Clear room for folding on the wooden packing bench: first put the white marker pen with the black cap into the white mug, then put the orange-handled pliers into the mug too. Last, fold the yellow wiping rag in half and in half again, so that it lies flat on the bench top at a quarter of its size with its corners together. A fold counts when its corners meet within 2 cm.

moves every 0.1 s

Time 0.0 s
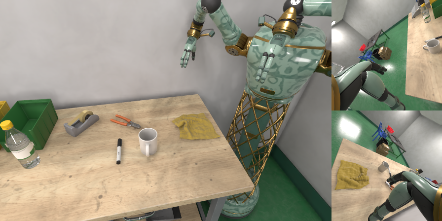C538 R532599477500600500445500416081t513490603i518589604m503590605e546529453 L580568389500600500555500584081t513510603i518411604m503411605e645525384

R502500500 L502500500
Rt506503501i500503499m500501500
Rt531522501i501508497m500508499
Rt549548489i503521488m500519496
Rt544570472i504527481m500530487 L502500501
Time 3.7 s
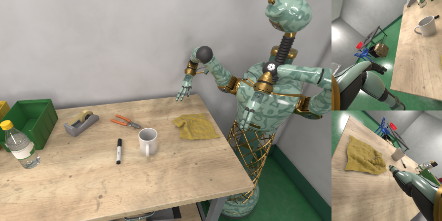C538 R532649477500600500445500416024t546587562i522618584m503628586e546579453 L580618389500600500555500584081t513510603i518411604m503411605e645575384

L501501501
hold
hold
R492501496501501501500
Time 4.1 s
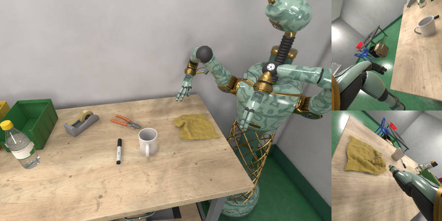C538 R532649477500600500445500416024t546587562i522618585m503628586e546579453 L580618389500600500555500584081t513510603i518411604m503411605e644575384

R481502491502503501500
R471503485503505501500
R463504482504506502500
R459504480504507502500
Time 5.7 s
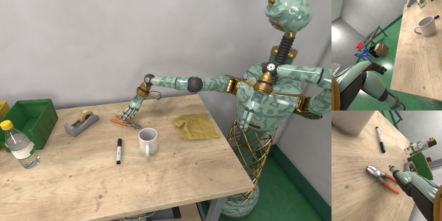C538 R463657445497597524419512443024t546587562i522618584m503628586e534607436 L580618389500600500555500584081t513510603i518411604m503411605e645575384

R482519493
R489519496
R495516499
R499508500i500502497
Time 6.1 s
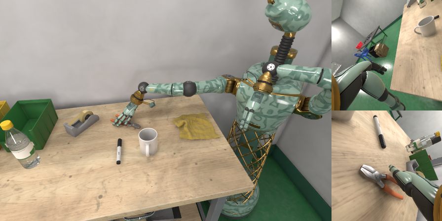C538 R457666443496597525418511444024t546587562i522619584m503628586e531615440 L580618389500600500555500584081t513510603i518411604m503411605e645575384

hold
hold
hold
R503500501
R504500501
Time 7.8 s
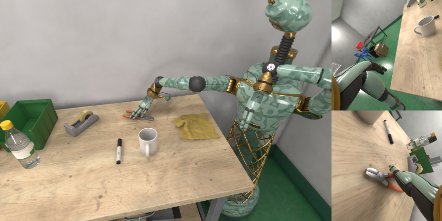C538 R476663457495597525418510444024t546587562i522619584m504629586e539603432 L580618389500600500555500584081t513510603i518411604m503411605e645575384

R498462496m500501498
R497462495m500501498
R498469496i500500499
R499478498i501503496
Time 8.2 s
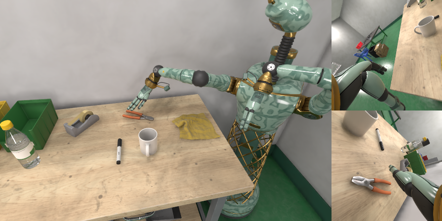C538 R475648455495597525418511444022t546587562i522617586m504627588e541597433 L580618389500600500555500584081t513510603i518411604m503411605e645575384

R500488499
hold
hold
Ri500503496
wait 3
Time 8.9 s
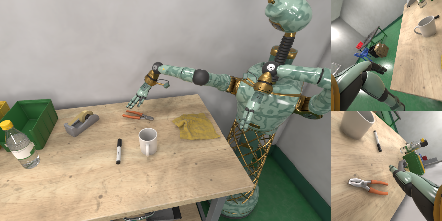C538 R474645455495597525418511444023t546587562i522618585m504627588e541596433 L580618389500600500555500584081t513510603i518411604m503411605e645575384

R503499501
hold
hold
hold
R509501502498502498500
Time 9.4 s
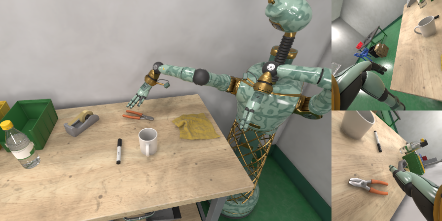C538 R474645455495597525418510444023t546587562i522618584m504627588e541596433 L580618389500600500555500584081t513510603i518411604m503411605e645575384

R518503503496505495500
R528504505494507491500
R535506507492509489500
R538506508490509488500
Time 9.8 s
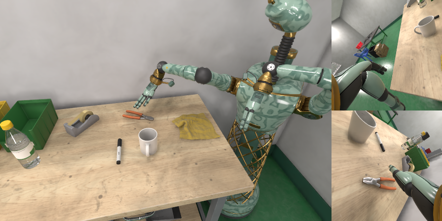C538 R485647457509598516414515451023t546587562i522618584m504627588e544593432 L580618389500600500555500584081t513510603i518411604m503411605e645575384

R539507508490510488500
R538508508490510488500
R536510507491509488500
R526517505493507490500
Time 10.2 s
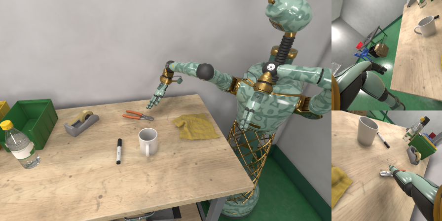C538 R502650459527596498411524461023t546587562i522618584m504627588e545590434 L580618389500600500555500584081t513510603i518411604m503411605e645575384

R514524503495505492500
R504524502497503496500
R498519501
R498510500
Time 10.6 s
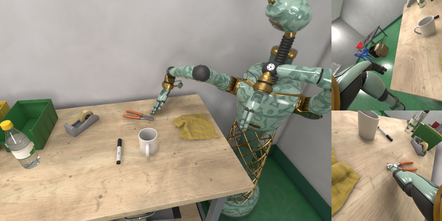C538 R505660460533594492411528464023t546587562i522619584m504627588e541593436 L580618389500600500555500584081t513510603i518411604m503411605e645575384

R500503500500500500500
hold
hold
R499499492
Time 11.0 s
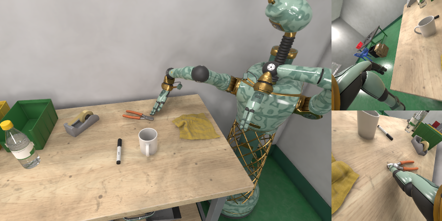C538 R504661460533594492411528464023t546587562i522619584m504627588e541594436 L580618389500600500555500584081t513510603i518411604m503411605e645575384

R497499484
R496500480i500500499
R495500479i500499500
R493500479i500502497
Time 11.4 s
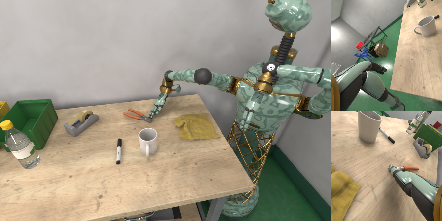C538 R502661452533594492411529464023t546587562i522618585m504627588e544595431 L580618389500600500555500584081t513510603i518411604m503411605e645575384

R492500479m500501499
R490499481m500499501
R489499482m500502497
R487499483m500501498
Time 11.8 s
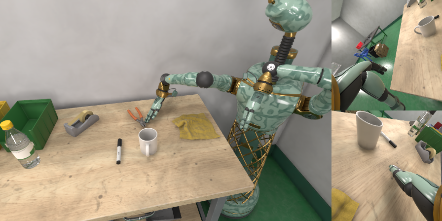C538 R497661443534594492411529464023t546587562i522618584m503626589e545597429 L580618389500600500555500584081t513510603i518411604m503411605e645575384

R485500484m500502497
R484500486
R484498488
R487488493
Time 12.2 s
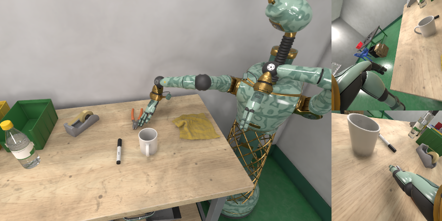C538 R490661437534594492411529464024t546587562i522618584m503628586e542600429 L580618389500600500555500584081t513510603i518411604m503411605e645575384

R491476498
R494468501
R497467503
R499473503
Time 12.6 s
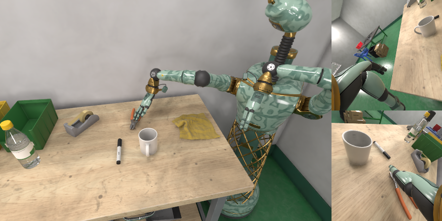C538 R486649436533594492411528464024t546587562i522618584m503628586e542596432 L580618389500600500555500584081t513510603i518411604m503411605e645575384

R499480502
R500490501
hold
hold
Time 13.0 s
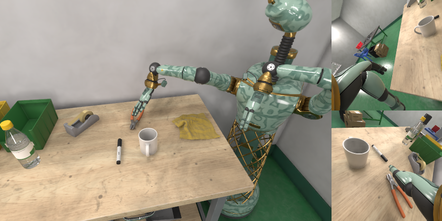C538 R485644437533594492411528464024t546587562i522619584m503628586e542594434 L580618389500600500555500584081t513510603i518411604m503411605e645575384

R502499500
hold
Rt509494504i499498502m500494506
Rt519473517i495489510m499464519
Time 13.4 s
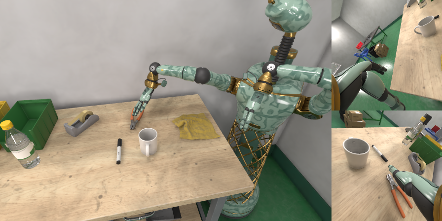C538 R485643437533594492411528464024t551585564i521617586m503625589e542594434 L580618389500600500555500584081t513510603i518411604m503411605e645575384

Rt512447533i492478517m500425508
Rt484427538i492475515m502418477
Rt452424527i495482510m502443461
Rt453448513m502478468
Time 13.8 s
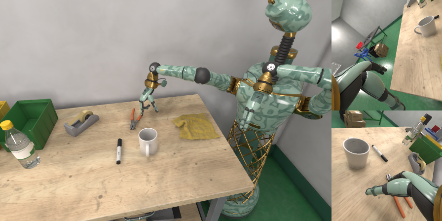C538 R485643437533594492411528464043t535509606i513590603m505538572e542594434 L580618389500600500555500584081t513510603i518411604m503411605e645575384

Rt469470500
Rm500499494
Rt495495498
hold
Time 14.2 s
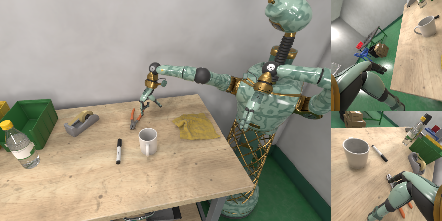C538 R485643437533594492411528464060t514490603i513589604m505536563e542594434 L580618389500600500555500584081t513510603i518411604m503411605e645575384

R500500499t498506501i500489502
R495501494496502501500t499514501i500483502
R489503487492505503500t499516501i500484501
R482505481489507505500t500513500i500489500
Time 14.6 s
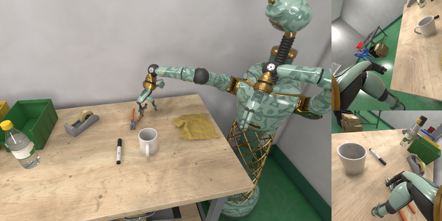C538 R481644432530594483409523466039t513503605i513573605m505536563e541595434 L580618389500600500555500584081t513510603i518411604m503411605e645575384

R477506476486509506500t500511500i500490500
R475506474485509506500m500500499
R475506474484509506500t500501500i500499500
R475506474484510507500t500504500i500498500
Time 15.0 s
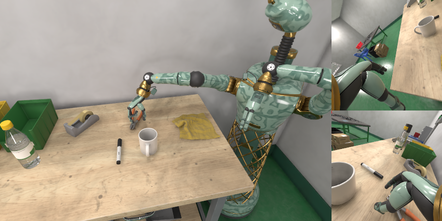C538 R469647420519589459404509475028t513510605i513566606m505536562e537600436 L580618389500600500555500584081t513510603i518411604m503411605e645575384

R475506474484510507500t501513498i502485497m500500499
R475506473484510507500t500499500i500499500
R476506474484509507500t499500500i500502500m500500501
R478506476485509506500t499496501i499507501
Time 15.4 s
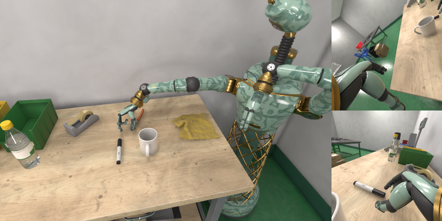C538 R457650408504578438401496488024t513514604i513563605m505536562e533608438 L580618389500600500555500584081t513510603i518411604m503411605e645575384

R482505480488508505500
R487503485491506504500
R493502490493504503500
hold
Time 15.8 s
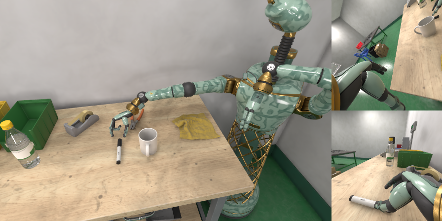C538 R451651402496570429400491497024t512514605i513565605m505536563e530616441 L580618389500600500555500584081t513510603i518411604m503411605e645575384

hold
R504499501
hold
hold
hold
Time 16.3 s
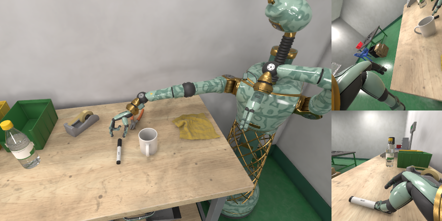C538 R450651402495570429401490497024t512514605i513565605m505536563e530617442 L580618389500600500555500584081t513510603i518411604m503411605e645575384

hold
R505499501
R506499502
hold
R504499501
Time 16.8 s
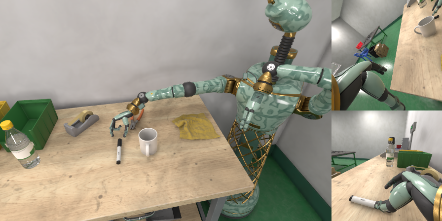C538 R451651402495570429401490497024t512514605i513565605m505536563e530616441 L580618389500600500555500584081t513510603i518411604m503411605e645575384

hold
hold
R504504501
R503512501
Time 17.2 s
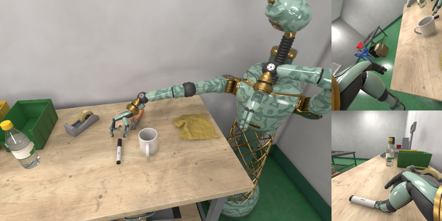C538 R451652402495570429401490497024t512514605i513565605m505536563e530616441 L580618389500600500555500584081t513510603i518411604m503411605e645575384

R503518502
R503521502
R503520501
R503516501500499500500
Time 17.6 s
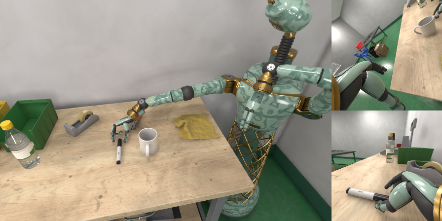C538 R450661402495570429401490497024t512514605i513565605m505536563e529623443 L580618389500600500555500584081t513510603i518411604m503411605e645575384

R504510501
hold
hold
hold
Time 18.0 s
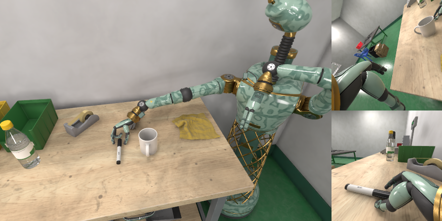C538 R450664402496570429401490496024t514514605i513565605m505536563e528627447 L580618389500600500555500584081t513510603i518411604m503411605e645575384

Rt498503500i500499500
Rt499507500i500495500
hold
Rt499506500i500495500
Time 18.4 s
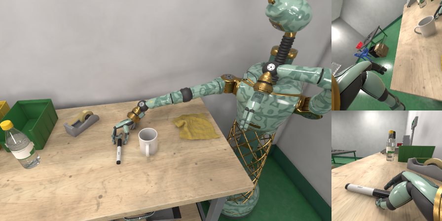C538 R450664402496570429401491496017t515519605i513561606m505536563e528627447 L580618389500600500555500584081t513510603i518411604m503411605e645575384

Rt498506500i500495500
Rt498505500i500495500
Rt498505500i500494500
Rt498506499i500494500
